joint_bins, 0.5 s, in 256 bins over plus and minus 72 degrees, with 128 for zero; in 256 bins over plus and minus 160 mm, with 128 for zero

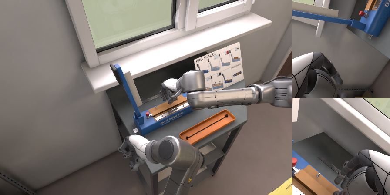R joints 36 38 -56 110 14 -76 67, 636 -134 828, 6 1 -100, 100 5 6, 13, tips 16 36 134, 26 65 135, 6 65 135, -11 43 71. L joints 9 12 -50 126 -41 -111 19, 450 171 872, 10 57 -82, -100 7 -7, 9, tips 17 -33 122, 19 -69 123, 6 -47 80, -11 -44 71. Torso joints 731. Base. Camera 152 238 1506, 60 -32 -73, -52 -85 -5

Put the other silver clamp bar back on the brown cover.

140 114 126 86 130 146 126 32 128 128 128 128 128 128 128 128 128 128 128 128 128 128 128 128 128 128 128 21 128 128 128 128 128 128 128 128 128 128 128 128 128 128 128 128
